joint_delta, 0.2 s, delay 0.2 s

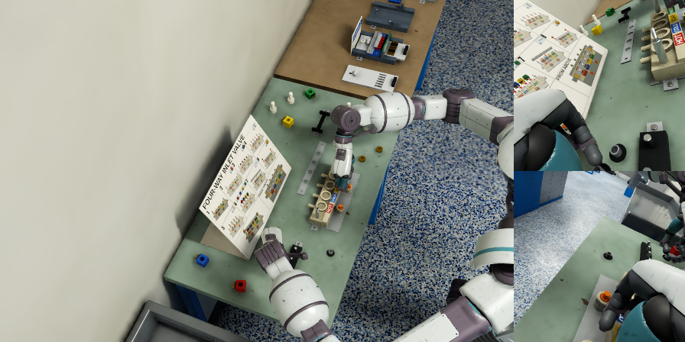R joints 63 46 -45 103 94 -83 -44, 599 -156 56, -16 0 -99, 0 100 0, 9, tips 24 37 133, 26 78 135, 8 54 92. L joints 80 53 -70 96 86 -52 -22, 737 197 42, 2 -2 -100, -53 85 -2, 2, tips 24 -41 133, 27 -70 136, 9 -56 78. Torso joints 503. Base. Camera 334 975 1772, 28 -50 -82, -91 -40 -7

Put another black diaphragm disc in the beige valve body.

R533513532492491513579504t500498500i499504500m500500501 L518417485518384485662498t501493497i501506497m500500500 B500500500
